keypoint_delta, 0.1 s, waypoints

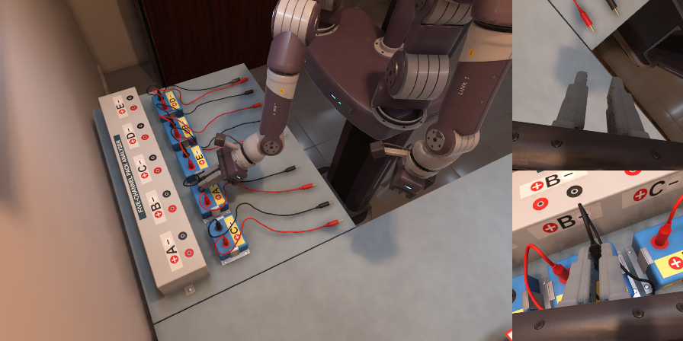R -137 789 476, -80 57 -19, -23 0 97, 11. L 301 671 380, -15 98 8, 42 -1 91, 25. Base. Camera 870, 0 84 54, 100 0 0

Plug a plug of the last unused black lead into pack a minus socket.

R500514500498500510503500489 L500500499499500501500500501 B500500500
